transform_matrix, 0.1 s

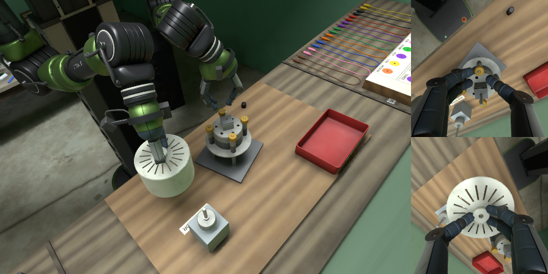R 487 -124 220, -4 0 -100, -88 47 3, 19, tips 0 -17 144, 12 19 146, -12 19 146. L 453 105 191, 0 0 -100, 66 75 0, 22, tips 0 20 146, 12 -19 147, -12 -19 147. Base. Camera 841 -254 658, -53 39 -75, 69 72 -11
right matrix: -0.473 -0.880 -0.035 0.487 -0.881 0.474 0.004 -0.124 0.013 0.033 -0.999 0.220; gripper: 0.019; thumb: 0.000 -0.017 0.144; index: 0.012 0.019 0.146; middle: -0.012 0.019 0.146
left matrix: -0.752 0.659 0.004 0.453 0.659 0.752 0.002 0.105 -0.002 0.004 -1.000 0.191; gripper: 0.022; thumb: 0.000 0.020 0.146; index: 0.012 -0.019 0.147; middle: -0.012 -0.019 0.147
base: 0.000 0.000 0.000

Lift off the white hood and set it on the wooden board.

right matrix: -0.473 -0.880 -0.031 0.486 -0.881 0.474 0.002 -0.134 0.013 0.028 -1.000 0.156; gripper: 0.005; thumb: 0.000 0.004 0.135; index: 0.012 0.000 0.138; middle: -0.012 0.001 0.139
left matrix: -0.752 0.659 0.004 0.454 0.659 0.752 -0.001 0.105 -0.004 0.002 -1.000 0.191; thumb: 0.000 0.021 0.145
